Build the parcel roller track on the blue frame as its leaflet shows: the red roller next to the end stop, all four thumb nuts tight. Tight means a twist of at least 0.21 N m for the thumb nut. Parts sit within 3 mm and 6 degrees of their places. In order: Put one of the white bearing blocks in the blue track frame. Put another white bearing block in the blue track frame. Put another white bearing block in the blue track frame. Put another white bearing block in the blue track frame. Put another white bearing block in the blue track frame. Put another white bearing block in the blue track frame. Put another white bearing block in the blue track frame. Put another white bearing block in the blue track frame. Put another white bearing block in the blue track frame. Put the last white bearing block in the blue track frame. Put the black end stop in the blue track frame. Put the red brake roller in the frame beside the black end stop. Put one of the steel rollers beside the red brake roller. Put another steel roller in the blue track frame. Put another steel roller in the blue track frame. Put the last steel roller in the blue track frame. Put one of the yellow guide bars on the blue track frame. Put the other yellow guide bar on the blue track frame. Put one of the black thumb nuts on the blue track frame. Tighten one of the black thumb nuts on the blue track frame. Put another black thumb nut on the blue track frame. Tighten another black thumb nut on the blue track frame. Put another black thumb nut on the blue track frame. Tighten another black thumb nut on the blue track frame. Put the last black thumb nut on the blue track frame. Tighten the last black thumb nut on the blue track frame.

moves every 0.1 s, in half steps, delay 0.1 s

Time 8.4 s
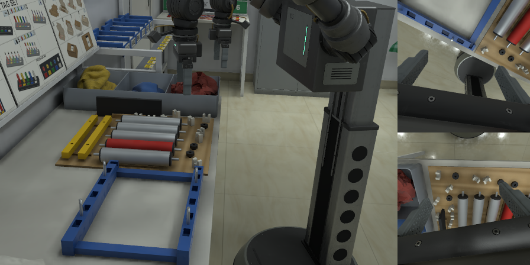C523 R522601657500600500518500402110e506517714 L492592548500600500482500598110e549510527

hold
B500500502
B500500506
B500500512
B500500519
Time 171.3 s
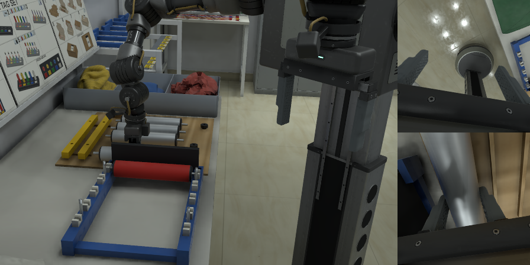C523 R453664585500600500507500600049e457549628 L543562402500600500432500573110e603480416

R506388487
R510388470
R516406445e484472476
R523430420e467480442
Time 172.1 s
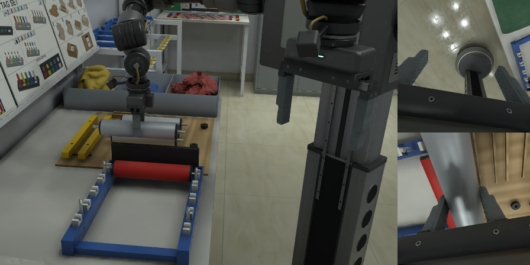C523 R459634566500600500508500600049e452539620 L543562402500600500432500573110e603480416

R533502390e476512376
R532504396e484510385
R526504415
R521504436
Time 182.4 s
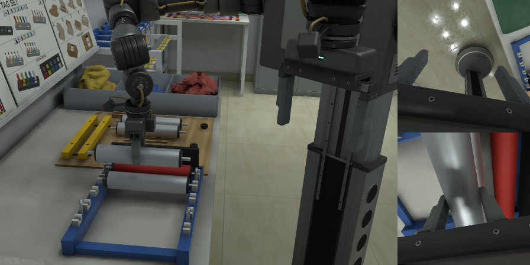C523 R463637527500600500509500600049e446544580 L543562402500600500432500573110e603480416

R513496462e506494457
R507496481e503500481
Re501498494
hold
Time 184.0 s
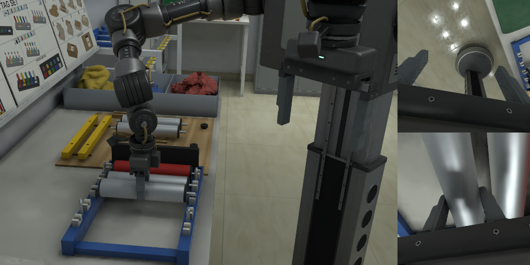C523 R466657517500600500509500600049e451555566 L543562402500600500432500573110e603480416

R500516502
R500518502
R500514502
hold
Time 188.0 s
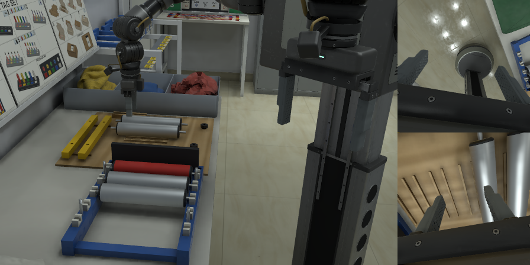C523 R443643634500600499508501600064e481534661 L543562402500600500432500573110e603480416

R490534554
R493528525
R497516508
hold
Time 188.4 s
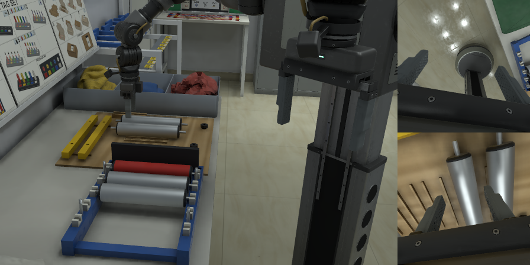C523 R441648644500600500508500600064e481534660 L543562402500600500432500573110e603480416

hold
hold
R522514499
R546530497
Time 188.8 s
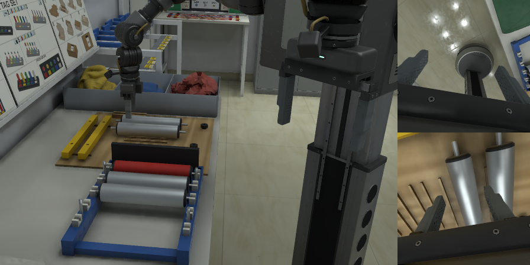C523 R442649644500600500508500600064e481534660 L543562402500600500432500573110e603480416

R566544495
R568548494
R558548496500498500500
R538544497
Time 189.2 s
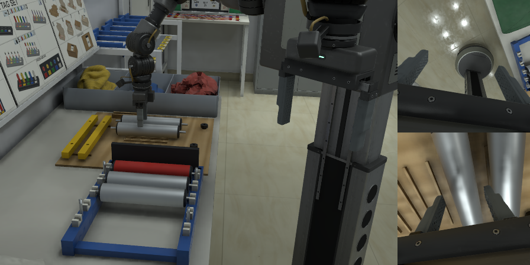C523 R453658643500600500508500600064e481534660 L543562402500600500432500573110e603480416

R518542497
R510538499
R504524501
R502508500
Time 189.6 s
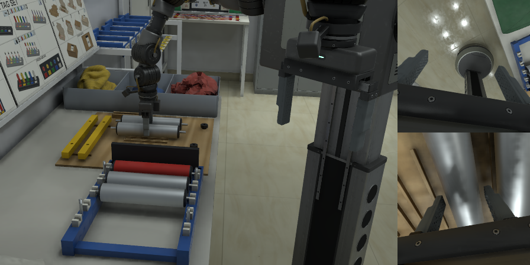C523 R457666642500600500507500600064e476537656 L543562402500600500432500573110e603480416

hold
hold
hold
R500500500500500500460
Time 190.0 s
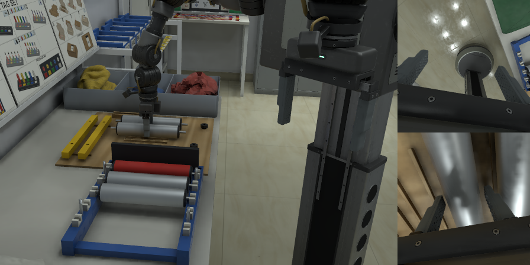C523 R457666642500600500507500600064e476538656 L543562402500600500432500573110e603480416

R500500500500500500460
R500500500500500500460
R500498500500500500460
R500498500500500500490
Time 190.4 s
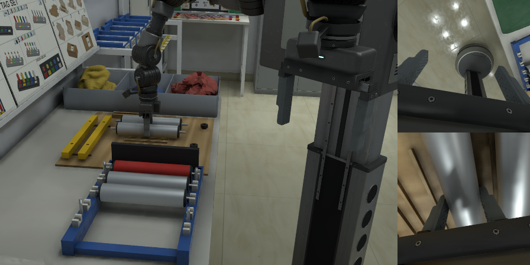C523 R457666642500600500507500600049e476538656 L543562402500600500432500573110e603480416

R500498500500500500490
R500486500500500500490
R500460498
R500430488
R500402474
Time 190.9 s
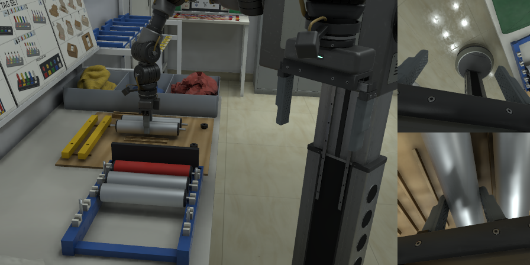C523 R457662642500600500507500600049e478536658 L543562402500600500432500573110e603480416

R498396456
R493402434
R490424413
R487444397
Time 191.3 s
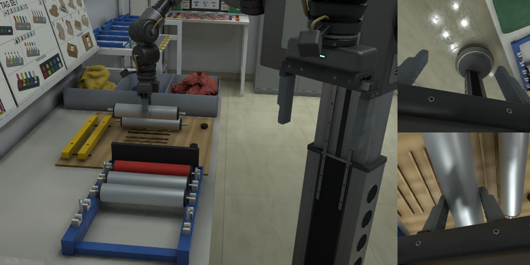C523 R456641631500600500507500600049e486530665 L543562402500600500432500573110e603480416

R486464387
R487476381500500500500
R489486380
R491494380
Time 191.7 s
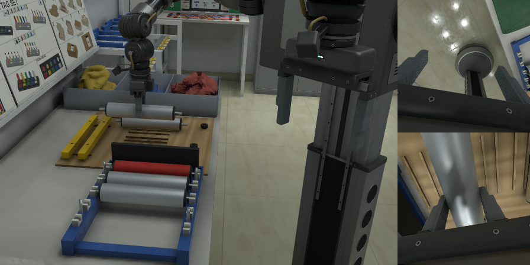C523 R453636608500600500507500600049e475534655 L543562402500600500432500573110e603480416

R493498380500500500500
R497498379
R501496379
R505496380e439518400
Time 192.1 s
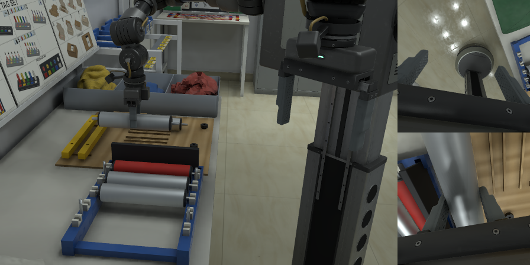C523 R452637587500600500508500600049e464538642 L543562402500600500432500573110e603480416

R507496382e444514393
R509496381e450510390
R512498383e458510389
R514498383
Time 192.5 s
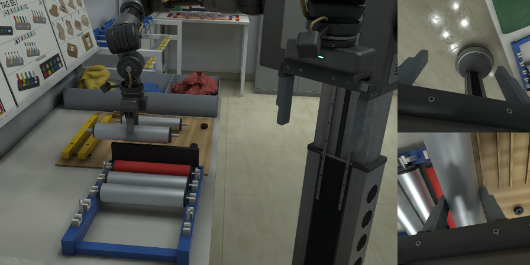C523 R454637564500600500508500600049e453542621 L543562402500600500432500573110e603480416

R516496383
R517496380498502500500e480506378
R520496382e487500381
R522498384e494492374
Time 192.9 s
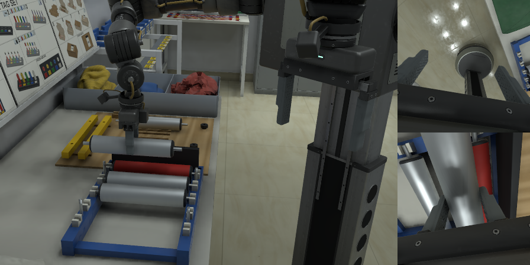C523 R457637541500600500508500600049e447544598 L543562402500600500432500573110e603480416

R523496381e500486375
R522496384e509490378
R522496388
R523496392
